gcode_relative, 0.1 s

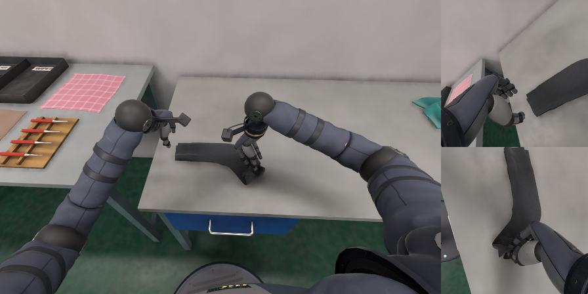R 425 -184 848, -53 -27 -80, 72 35 -59, 0, tips 15 37 125, 21 51 126, 4 52 126, -12 47 121, -28 49 110. L 563 62 899, 3 -1 -100, -97 24 -3, 46, tips 15 -16 124, 21 -77 125, 4 -78 126, -12 -78 122, -28 -80 110. Base. Head -12 52. Camera 124 -16 1374, 60 -13 -79, -21 -98 0

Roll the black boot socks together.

T1 G91 G1 X1.7 Y0.8 Z-3.0 A-0.5 B1.3 C0.0 S0.0
T2 G91 G1 X0.0 Y0.0 Z0.0 A0.0 B0.0 C0.0 S46.5
